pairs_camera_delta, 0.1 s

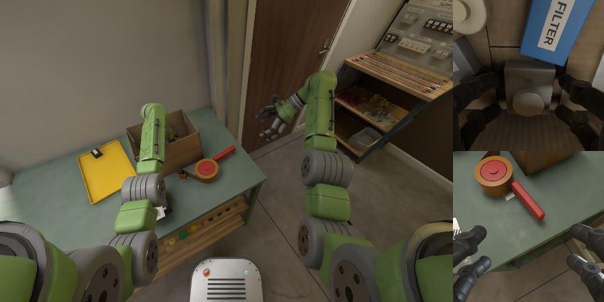R 152 -98 701, -64 49 59, -5 -79 61, 85, tips 19 -50 147, 18 50 146, -18 50 146, -18 -50 146. L -300 -20 854, -9 48 87, -86 40 -31, 60, tips 19 38 147, 18 -38 146, -18 -38 147, -18 38 147. Base. Head 0 52. Camera 1555, 0 -61 -79

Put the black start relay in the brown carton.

R: position x=+0 y=+0 z=+0 rotation rx=+0.1 ry=+0.0 rz=+0.0 grip=+1 thumb thumb_x=+0 thumb_y=+0 thumb_z=+0 index index_x=+0 index_y=+0 index_z=+0 middle middle_x=+0 middle_y=+0 middle_z=+0 ring ring_x=+0 ring_y=+0 ring_z=+0 | L: position x=+1 y=-16 z=-24 grip=+1 thumb thumb_x=+0 thumb_y=+1 thumb_z=+0 index index_x=+0 index_y=+0 index_z=+0 middle middle_x=+0 middle_y=-1 middle_z=+0 ring ring_x=+0 ring_y=+1 ring_z=+0 | head pan=-0.2 tilt=-0.1
